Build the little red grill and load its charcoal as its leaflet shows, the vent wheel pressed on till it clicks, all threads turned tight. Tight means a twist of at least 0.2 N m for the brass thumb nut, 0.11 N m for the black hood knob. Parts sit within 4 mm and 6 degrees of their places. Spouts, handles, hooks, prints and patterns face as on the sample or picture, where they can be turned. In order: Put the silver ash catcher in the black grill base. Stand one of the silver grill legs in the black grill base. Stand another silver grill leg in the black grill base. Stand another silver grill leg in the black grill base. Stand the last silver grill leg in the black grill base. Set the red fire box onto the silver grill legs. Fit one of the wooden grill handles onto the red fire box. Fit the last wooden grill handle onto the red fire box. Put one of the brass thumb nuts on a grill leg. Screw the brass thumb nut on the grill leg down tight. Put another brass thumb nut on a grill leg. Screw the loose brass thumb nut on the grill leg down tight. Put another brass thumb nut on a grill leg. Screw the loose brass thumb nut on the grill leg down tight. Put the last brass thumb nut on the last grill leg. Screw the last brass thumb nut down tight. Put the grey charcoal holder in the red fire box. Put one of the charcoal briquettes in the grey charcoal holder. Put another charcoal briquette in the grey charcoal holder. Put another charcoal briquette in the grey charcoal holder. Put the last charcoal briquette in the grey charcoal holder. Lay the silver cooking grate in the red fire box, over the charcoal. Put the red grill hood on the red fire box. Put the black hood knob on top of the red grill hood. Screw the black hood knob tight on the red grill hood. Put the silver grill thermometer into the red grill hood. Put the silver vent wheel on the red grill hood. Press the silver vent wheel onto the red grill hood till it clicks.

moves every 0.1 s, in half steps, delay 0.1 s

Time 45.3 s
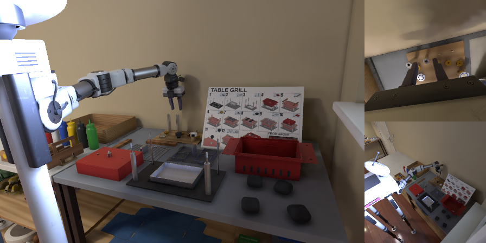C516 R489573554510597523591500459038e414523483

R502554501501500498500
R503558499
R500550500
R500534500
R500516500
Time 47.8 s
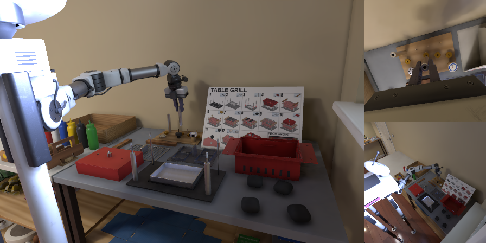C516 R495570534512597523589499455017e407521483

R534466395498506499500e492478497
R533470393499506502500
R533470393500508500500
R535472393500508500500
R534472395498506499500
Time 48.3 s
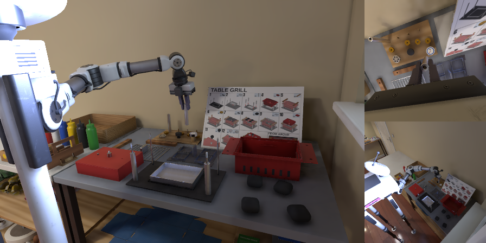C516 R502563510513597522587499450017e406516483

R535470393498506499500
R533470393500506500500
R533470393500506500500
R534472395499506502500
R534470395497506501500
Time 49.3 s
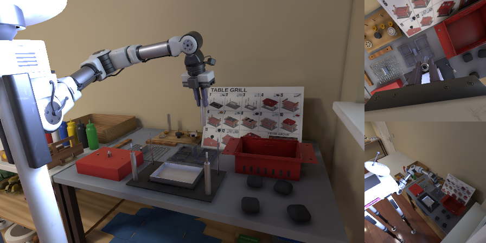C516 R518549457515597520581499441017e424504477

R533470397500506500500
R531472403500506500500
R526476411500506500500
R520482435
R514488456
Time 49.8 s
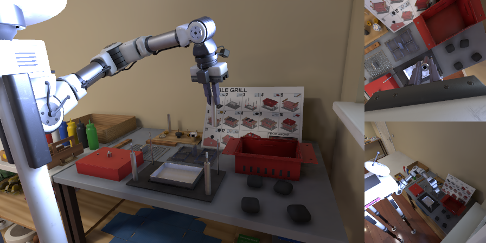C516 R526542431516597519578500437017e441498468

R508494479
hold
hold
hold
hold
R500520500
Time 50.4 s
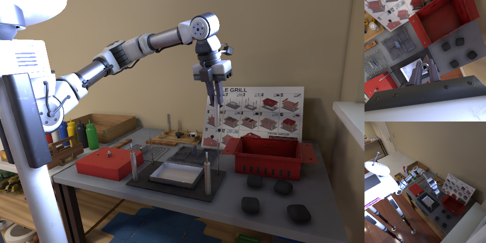C516 R527541429516597519578499437017e443498467

R499540502
R499552502
R499546502
R500536500
R500528500
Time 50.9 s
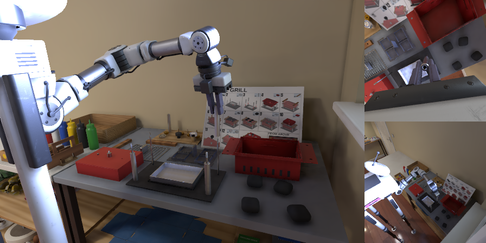C516 R527551429516597519578499437017e443502468

R500532500
R500542500
R500552500
R500560500
R500562500
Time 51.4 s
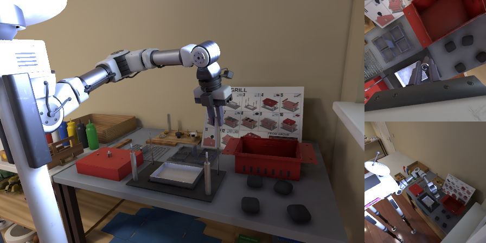C516 R527562429516597519578499437017e443507470

R500564500
R500562500
R500562500
R500562500
R500560500
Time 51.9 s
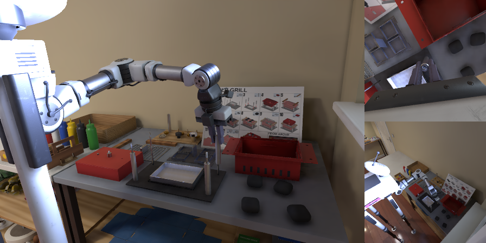C516 R526578429516597519578499437017e445514471

R500552500
R500540500
R500522500
hold
hold
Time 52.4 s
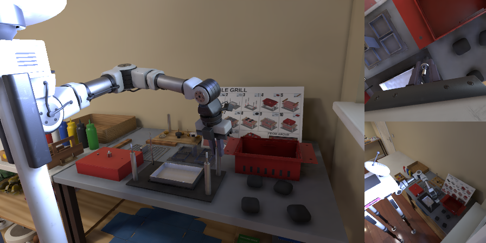C516 R526586429516597519578499437017e445518472

R500504500498502499515
hold
hold
hold
hold
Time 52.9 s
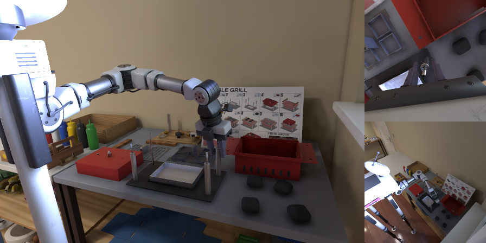C516 R526587429517597518577498436032e445519472

hold
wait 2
R500478500
R500454500e499484497
R499424502500498500500
R497408508
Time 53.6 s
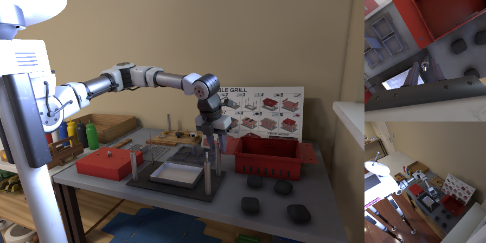C516 R526581429517597518577498437032e445517472

R489402530500496500500
R478412556500494500500
R465436583499494502500
R459462600499494502506
R456486610502494501500
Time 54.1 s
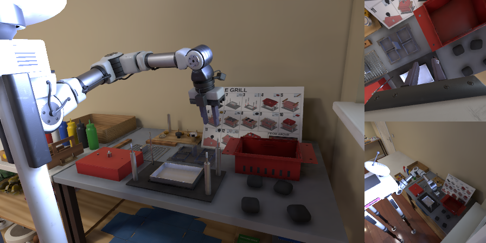C516 R521560444515597518580499440032e432507475

R456500610502494501500
R456510610500494500500
R457512612500494500500
R457514612500494500500
R456514610502494501500
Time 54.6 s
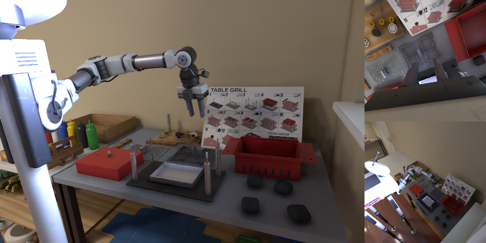C516 R511561469515597519583499444038e417509480

R456516610502494501500e447524511
R456514610500494500500
R456514610500494500500
R456514610500494500500
R457514608502494501500
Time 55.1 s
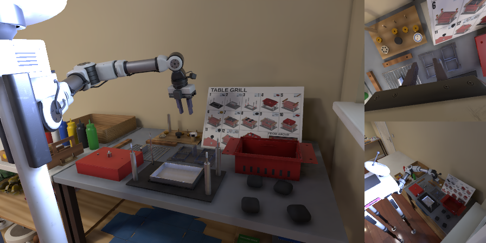C516 R500565500514597520586499448038e402515483

R456514610502494501500
R456514610502492501500
R458514610500494500500
R458514610500494500500
R456514610500494500500
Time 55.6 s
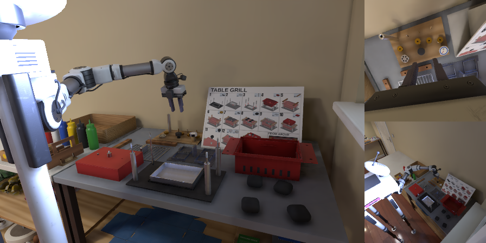C516 R490568525512597521588499453038e398518483

R457514608502494501500
R457514606502494501500
R461514601502494501500
R465512591500494500500
R473508567
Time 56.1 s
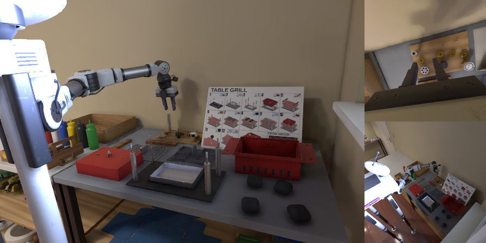C516 R479572554511597522591499458038e403522484

R484504545
R492502521
hold
hold
hold
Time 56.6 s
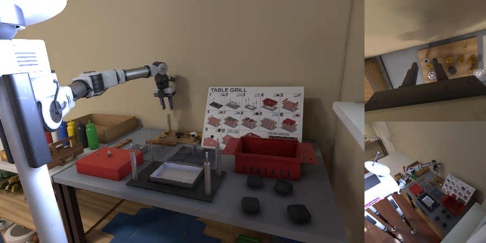C516 R477573559511597522591499458038e406523484

hold
R502500501
R502502501
R502516501
R501534498
R501550498
R501556498
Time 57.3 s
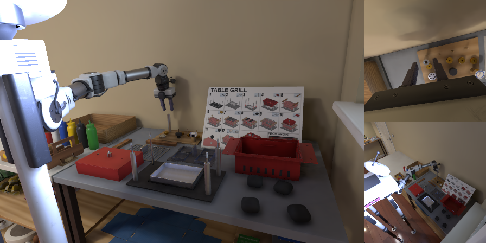C516 R477576560511597522591500458038e406524484

R502548501
R500536500
R500516500
hold
R500500500
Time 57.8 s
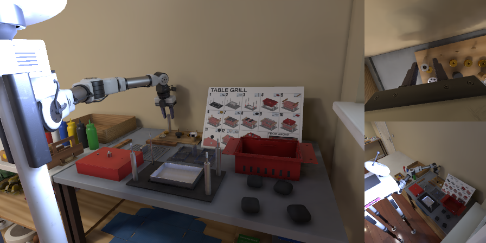C516 R477586559511597522591499458038e405529484

R500500500500500500462
hold
hold
hold
hold
hold
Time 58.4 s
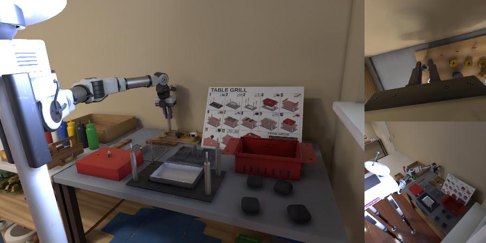C516 R477586559511597522591499458017e405529484

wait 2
R500482500
R501462496
R498440476
R495434449
R490440422
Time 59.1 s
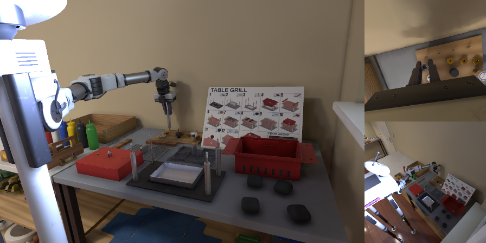C516 R477578556511597523591500458017e404526484

R489448407e429470491
R488456398e431476490
R490460394
R488464391
R488466391
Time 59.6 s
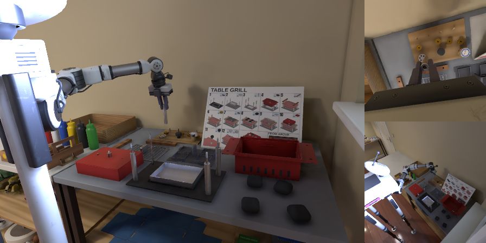C516 R474566532511597523591500458017e387518482

R488464393
R488464391
R488464391
R490466392
R490466394
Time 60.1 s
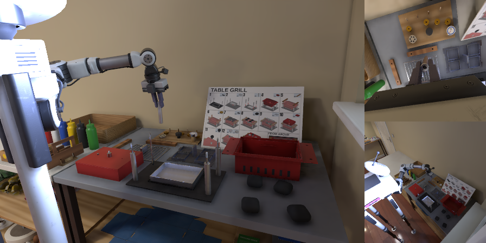C516 R471557506511597522591500458017e377511478

R488464391
R488464391
R488464391
R490464392
R490464392
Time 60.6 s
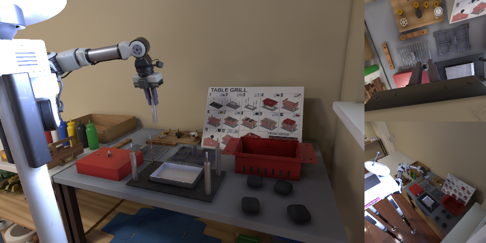C516 R467548476510597522591500458017e372501474

R489468400
R490472411
R494478434
R497484456
R499492478
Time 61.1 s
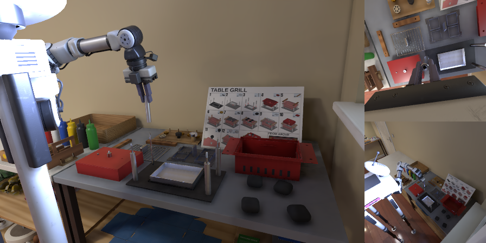C516 R465542457510597522591500458017e373495471

hold
hold
R500500500
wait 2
R500518500
R500538500
R500548500
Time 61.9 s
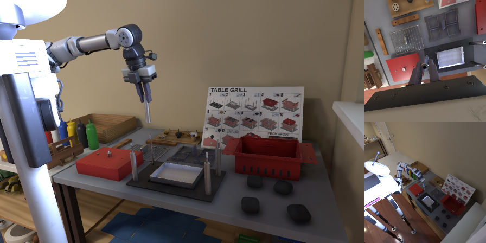C516 R465542456510597521591500458017e374495471

R502544501
R500534500
R500528500
R500532500
R500542500
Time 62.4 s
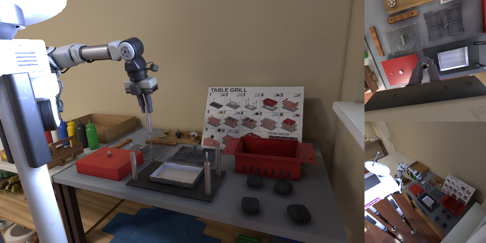C516 R465552456510597521591500458017e374499473

R501554498
R500558500
R500562500
R500562500
R500562500
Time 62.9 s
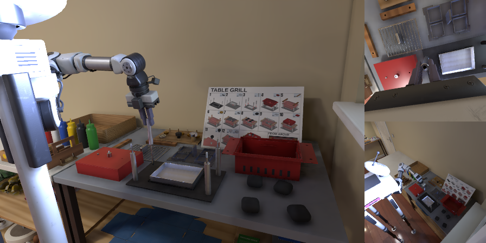C516 R465565456510597521591500458017e375504475

R500562500
R500562500
R500560500e509536512
R500552500e505532510
R500540500
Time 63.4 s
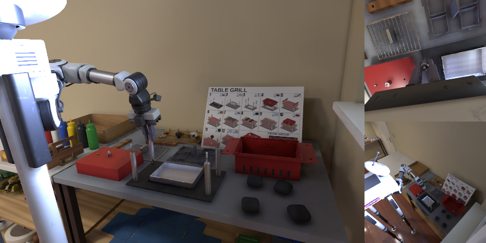C516 R465582456510597521591499458017e377513478

R500522500
hold
hold
R500502500500500500515
hold
hold
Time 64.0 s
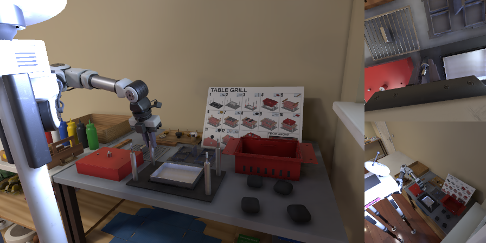C516 R465586456510597521591499458017e377514479

hold
hold
hold
hold
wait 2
R500478500
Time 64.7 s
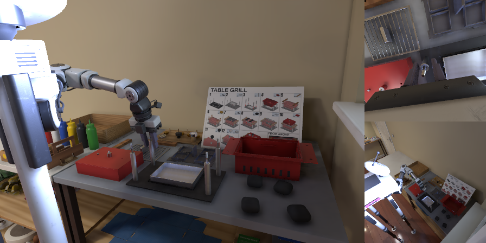C516 R465587456510597521591499458032e377514479

R500454500
R503424499498494499500
R505410498496486499500
R524408492496474501500
R546418485494466500500
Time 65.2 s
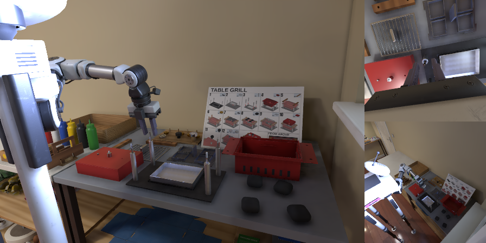C516 R466569455509598520594499467032e378505477

R572440477494462500500e597478514
R584462475494460500506e612502520
R593484472494460498500e620504514
R598498472494460498500
R598506470495460496500
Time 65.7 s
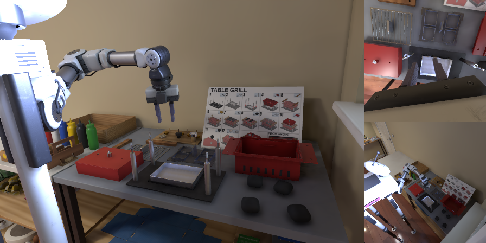C516 R485560450503598517600497497038e399502479

R598512472495462496500
R598514472495462496500
R598516472495462496500
R596516471496460494500
R595516473496460494500
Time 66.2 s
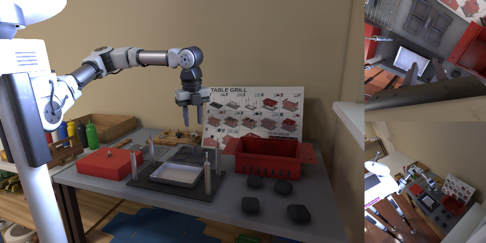C516 R509563442500599513595496531038e426501475

R598516472496460494500
R598516472496462492500
R598516472496462492500
R597516474496460492500
R597518474496460492500
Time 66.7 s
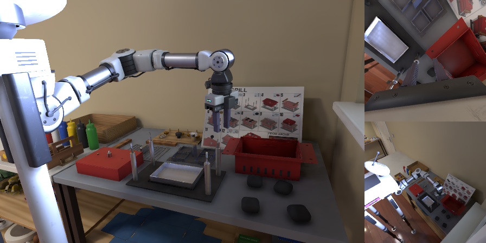C516 R533567435500600509578494562038e448505466

R599518474498460493500
R597520474498462493500
R595524473498462493500
R587530476499464491500
R578534479500466494500
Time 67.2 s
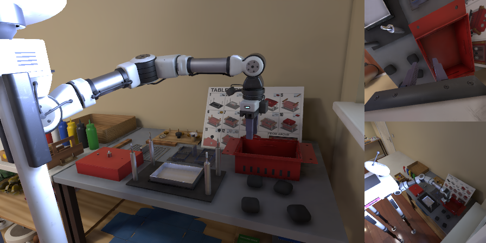C516 R557572428502600507553493585038e468511451

R553534488500476494500
R531530492499486496500
R513518500
R504506501501498498500
hold
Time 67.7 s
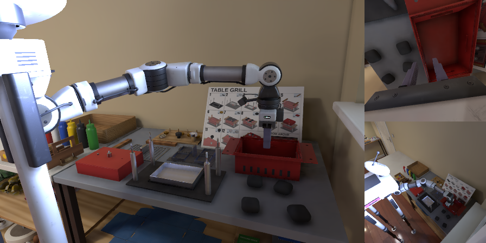C516 R567578425504600507538492592038e477517441

hold
hold
R500518500
R500538500
R500564500
R502576501
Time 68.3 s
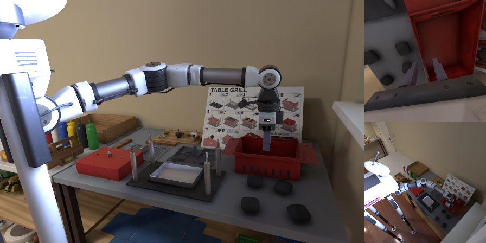C516 R567582425504600508538491592038e477519442

R500584500
R500576500
R500556500
R500536500
R500516500
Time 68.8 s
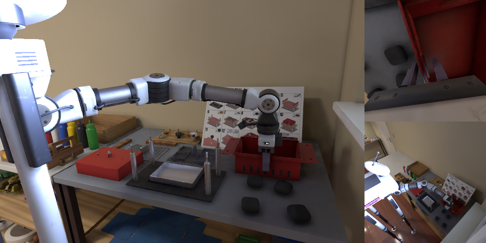C516 R567601425504600508538491592038e478528442

hold
hold
R500500500500500500462
hold
hold
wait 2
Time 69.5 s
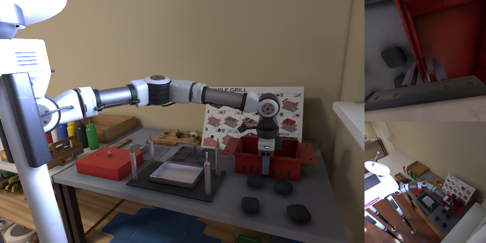C516 R567602425505600508538491592031e478529442

hold
hold
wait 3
R500480500
R496456501
R480424508
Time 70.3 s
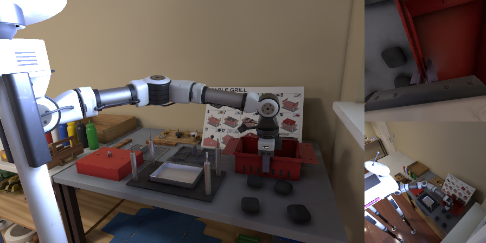C516 R567602425504600507539492592012e478529442

R459402513
R443388517
R434388517
R430392517504502499500
R428396516
